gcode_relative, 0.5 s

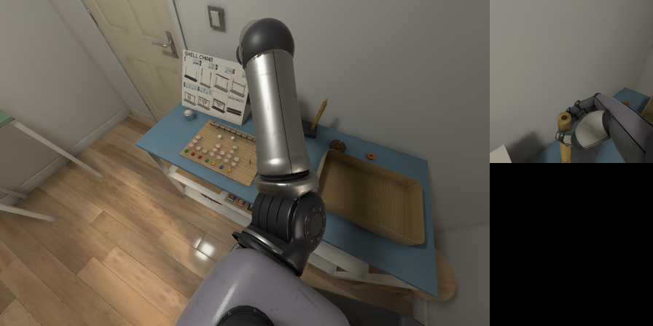R 420 -699 1118, 46 -57 -69, -80 -60 -3, 16, tips 12 22 105, 20 51 106, 5 52 105, -8 34 52. Base. Head -55 58. Camera 90 -60 1492, 30 -43 -85, -82 -57 0

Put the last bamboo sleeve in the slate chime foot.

G91 G1 X0.6 Y0.5 Z-103.8 A0.0 B0.0 C0.0 S1.5
